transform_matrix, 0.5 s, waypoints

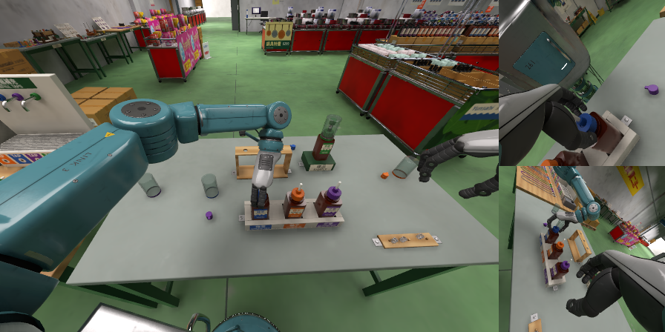R 437 -311 1093, 0 0 -100, 57 82 0, 44, tips 14 17 124, 24 76 125, 6 76 126. L 444 47 939, -1 -1 -100, 100 4 -1, 42, tips 14 -19 124, 24 -78 125, 6 -73 125. Base. Head 12 45. Camera 158 17 1341, 70 15 -70, 21 -98 0
right matrix: -0.819 0.574 0.001 0.437 0.574 0.819 0.002 -0.311 0.000 0.002 -1.000 1.093; gripper: 0.044; thumb: 0.014 0.017 0.124; index: 0.024 0.076 0.125; middle: 0.006 0.076 0.126
left matrix: -0.044 0.999 -0.009 0.444 0.999 0.044 -0.005 0.047 -0.005 -0.009 -1.000 0.939; gripper: 0.042; thumb: 0.014 -0.019 0.124; index: 0.024 -0.078 0.125; middle: 0.006 -0.073 0.125
base: 0.000 0.000 0.000
head: 0.210 0.778

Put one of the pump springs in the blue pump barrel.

right matrix: -0.806 0.592 0.001 0.438 0.592 0.806 0.002 -0.317 0.001 0.002 -1.000 1.085; gripper: 0.035; thumb: 0.015 0.022 0.124; index: 0.024 0.069 0.125; middle: 0.007 0.071 0.125
left matrix: -0.045 0.999 -0.002 0.444 0.999 0.045 -0.002 0.047 -0.002 -0.003 -1.000 0.948; gripper: 0.045; thumb: 0.015 -0.017 0.124; index: 0.024 -0.077 0.125; middle: 0.006 -0.077 0.126
base: 0.000 0.000 -0.001
